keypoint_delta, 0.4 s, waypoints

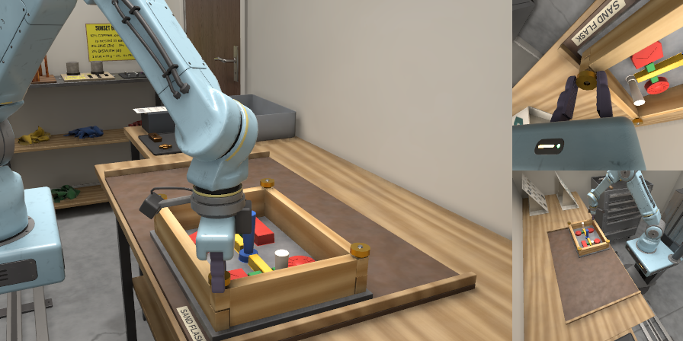R -46 342 601, 1 100 0, -1 0 100, 29. Base. Camera 445, 0 32 95, 100 -1 0

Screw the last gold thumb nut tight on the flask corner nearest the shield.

R513502494463500525534500476 B500500500
